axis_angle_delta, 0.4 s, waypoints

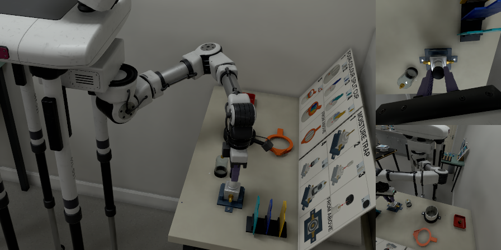R 632 -82 102, 0 0 -100, 17 -98 0, 25. Base. Camera 635 -1119 1037, -12 80 -59, 98 18 4

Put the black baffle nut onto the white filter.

position: -0.1 0.0 -0.1; rotation: 0.00 0.01 -1.00 52.5; gripper: 0.0
base: 0.0 0.0 0.0
